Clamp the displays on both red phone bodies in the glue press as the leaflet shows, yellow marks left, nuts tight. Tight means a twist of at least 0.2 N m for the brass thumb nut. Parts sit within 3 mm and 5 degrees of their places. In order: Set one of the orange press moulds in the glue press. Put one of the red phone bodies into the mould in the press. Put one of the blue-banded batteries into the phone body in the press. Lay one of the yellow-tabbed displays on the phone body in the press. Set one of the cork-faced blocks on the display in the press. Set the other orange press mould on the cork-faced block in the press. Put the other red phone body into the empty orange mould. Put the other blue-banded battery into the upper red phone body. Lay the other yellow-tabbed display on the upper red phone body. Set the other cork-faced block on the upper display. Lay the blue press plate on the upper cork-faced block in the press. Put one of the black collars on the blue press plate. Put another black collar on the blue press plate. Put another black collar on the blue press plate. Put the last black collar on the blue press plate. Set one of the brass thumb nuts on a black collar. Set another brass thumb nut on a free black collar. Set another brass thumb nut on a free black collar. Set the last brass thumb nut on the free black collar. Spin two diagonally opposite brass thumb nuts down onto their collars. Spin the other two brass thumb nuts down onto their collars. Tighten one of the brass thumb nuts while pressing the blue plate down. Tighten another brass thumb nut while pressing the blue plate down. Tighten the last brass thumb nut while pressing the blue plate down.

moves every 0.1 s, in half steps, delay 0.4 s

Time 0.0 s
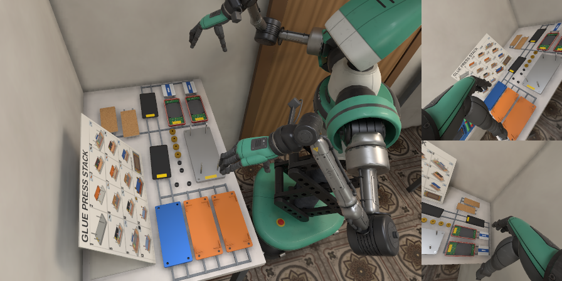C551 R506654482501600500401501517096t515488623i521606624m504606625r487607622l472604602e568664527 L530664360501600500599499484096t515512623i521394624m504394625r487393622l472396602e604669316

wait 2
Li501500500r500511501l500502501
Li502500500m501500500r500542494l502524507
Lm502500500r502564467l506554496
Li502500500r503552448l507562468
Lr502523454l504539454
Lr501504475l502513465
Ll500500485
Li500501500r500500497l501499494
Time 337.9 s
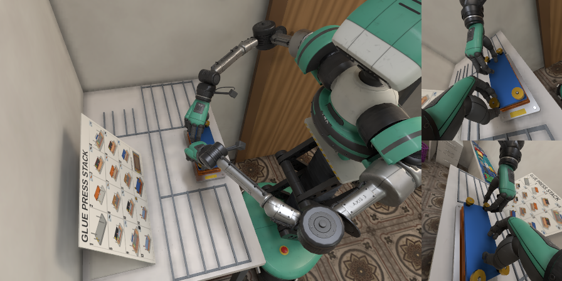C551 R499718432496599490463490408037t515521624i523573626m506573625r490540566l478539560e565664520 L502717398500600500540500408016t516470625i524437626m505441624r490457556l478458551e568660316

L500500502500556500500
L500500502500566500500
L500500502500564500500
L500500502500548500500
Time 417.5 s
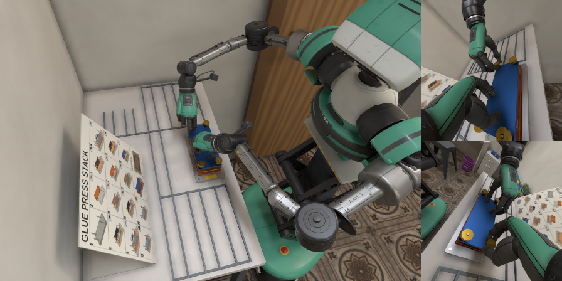C551 R492717444501600499505499400014t521532623i523560624m506563624r490543556l478542551e555661514 L505718412493600506574510434037t515479624i524427625m506427626r490460566l479461559e566662318

R495500497498552500500
R492500498500554500500
R489500502500556500500t495525489i499491497m498480491
R487500504500556502500t495522490i499492497m499483493 L498520502
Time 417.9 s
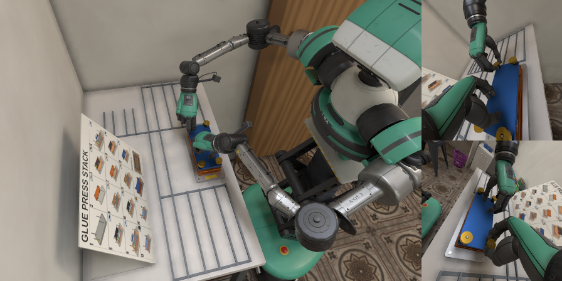C551 R492717444501600500495500400015t519532623i523560624m507563625r490543556l478542551e557661516 L505718412493600506574510434037t515479624i524427625m506427626r490460566l479461559e566662318

R488500508500554502500t495515494 Lt502499500
R489500512502554500500t494512495i499492497m501486495 Lt501500500
R491502513502554500500t493509497i499493498m499487496
R491502513502556500500t493505498i499494499m498488496
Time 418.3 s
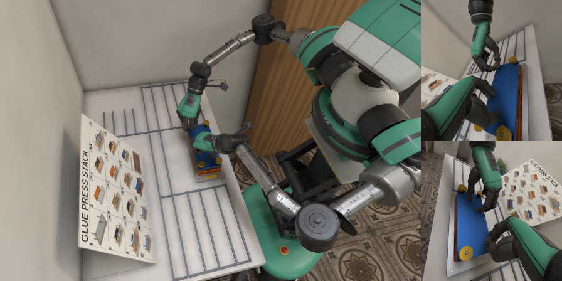C551 R493717442501600499459499409000t525547618i522555622m506561624r490543556l478542551e561658520 L505718412493600507574510434035t515478624i524427625m506427626r490460566l479461559e567662318

R491502513502556500500t492501500i500496499m498490496e498494500 Lt501500501
R491504513502554500500t492498501i500498500m498492497e495500497
R493504513502554500500t492495503i501500500m499493498
R493504515502556500500t492494502i500501500m500494498
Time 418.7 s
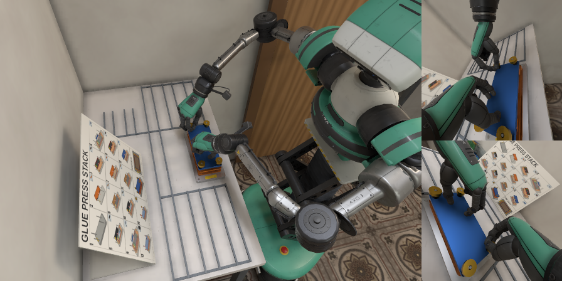C551 R492717442500600498425499434000t525547620i523556624m507561626r490543556l478542551e564656522 L505718412493600507574510434036t516478624i524427625m506427626r490460566l479461559e566662318

R495504515502556498500t492494502m500494498r500500501l501499501
R495506515502556498500t492494502i500502501m499494498r500499503l501499502
R495506515502556498500m499494498r500499504l501499503 Lt500501500
R497506514502546498500t493496501r500499504l500499503
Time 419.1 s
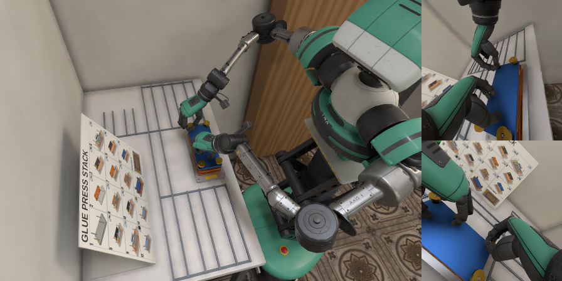C551 R492717441500600498406499467001t523543622i523557624m507562627r490543556l478542551e563657521 L505718412493600507574510434036t516478625i524427625m506427626r490460566l479461559e566662318

Ri500501500m500495498r500499503l500499503
R500506510502508498500r500499503l500499503
hold
Rr500500502
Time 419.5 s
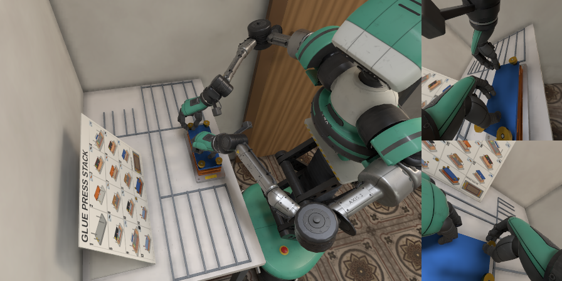C551 R491717442499600498400499505010t522536624i523559625m507563627r490542559l479541554e559662517 L505718412493600507574510434037t515479624i524427625m506427626r490460566l479461559e566662318

Rt496501500m499497499r500500501
R500504510t499500500m500499500r500500499
R502504511502498500500t500499500m500501500l500500499 Lt501499500
R500504510502494500500t500499500i500502500m500501500
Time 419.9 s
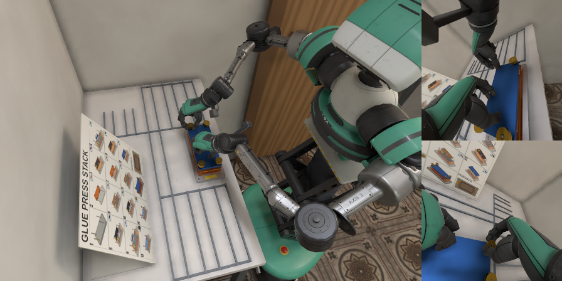C551 R491717443499600499401500511013t522533625i523560625m507563627r490541563l478540557e558663516 L505718412493600507574510434037t515480624i524427625m506427626r490460566l479461559e566662318

R498504508502478498500t499498500i500502500m500502500 Lt501499501
R499504506500438498500t499498500i500502500 Lt501499501
R499504506500406498500t496493500i500506500m500506499r500500501l500500501
R497502505500404500500t495489499i500512499m500508498r500500502l500500502e525458527
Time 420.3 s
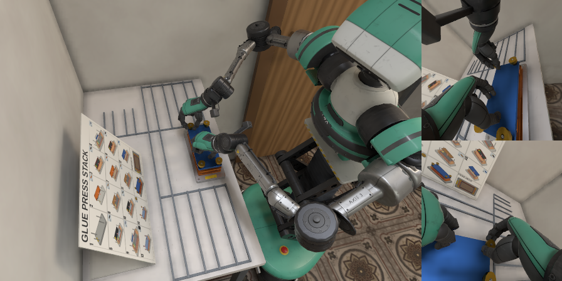C551 R491717443499600499401499510016t523532625i524561625m507565628r490541562l478540557e558663516 L505718412493600507574510434037t515480624i524427625m506427626r490460566l479461559e566662318

R495500503498412500500t495492500i499512499
R493500503498416500500t496496500i500506500m499503499r500500502l501500502
R495502503498418500500t497499500i500500501r500500502
R494500501498420502500
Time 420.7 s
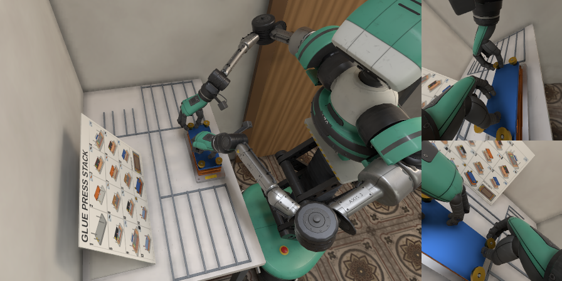C551 R492718444501600500407501463025t521527625i524566626m507569627r490541562l478539557e563658521 L505718412493600507574510434038t514480624i524427625m506427626r490460566l479461559e566662318

R496498499498438502500i500498500m500499500l500500501 Lt502499500
hold
R498502500500492500500
R498502502
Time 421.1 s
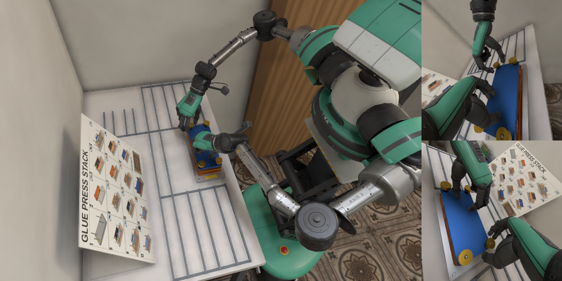C551 R492718444501600500445500417038t516521625i524574626m506574626r490541565l479539559e563655522 L505718412493600507574510434037t514479624i524427625m506427626r490460566l479461559e566661318

Lt502498501
hold
R498502500t499505500i500494500m500494500
R500502498t499511500i500489500m500488500
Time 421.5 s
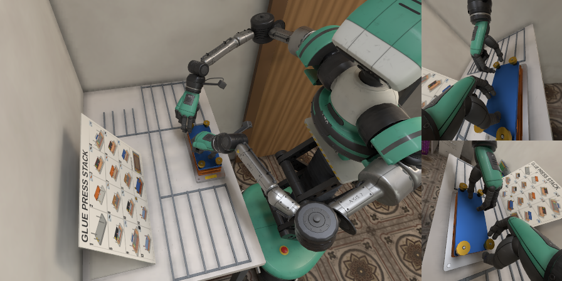C551 R491717444500600499463499407037t516521624i523573625m506573626r490541565l478539560e561656520 L505718412493600506574510434037t515479624i524427625m506427626r490460566l479461559e566661318

Rt500512500i500488500m500488500
Rt501505499i500498499m500497499
Rt502514496i499495498m500495497r500500498l501500498
Rt503525490i498490496m499489494r500500497
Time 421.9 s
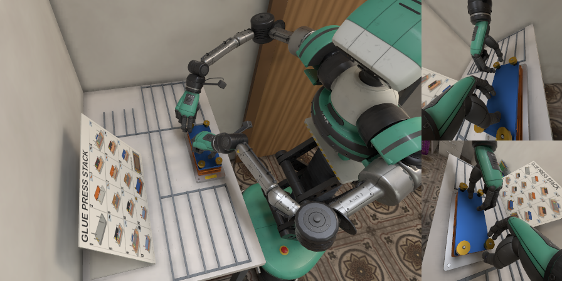C551 R491717444500600499463499407032t515523624i524570625m506570626r490541565l478539560e561656520 L505718412493600506574510434037t515479625i524427625m506427626r490460566l479461559e566661318

Rt504531487i498486495m499486493l501500497 L500520500t503498500
R498500498500506498500t504533485i498484494m499485492r500500497
R496500497500518498500t505534484i498482493m500483492r500500497l501500498
R496498497500528500500l500500498
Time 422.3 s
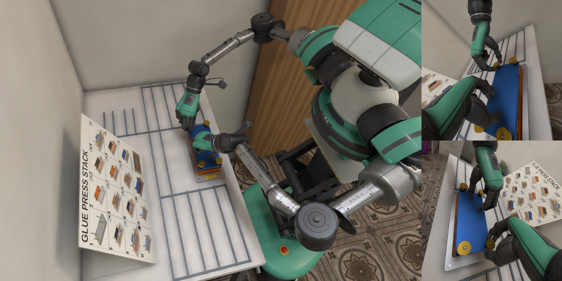C551 R492717444500600499463499407020t515529624i524564625m506564625r490541565l479539559e561656520 L505718412493600506574510434037t515479625i524427625m506427626r490460566l479461559e566661318

R496498497498532502500i497484494r500500497l500500498
R496500497498526500500t507533485l500500498
Rt508532486i496486495m498484493r500501497l500501498 Lt503498499
R496498497500504500500t509530487i497487495l500501498
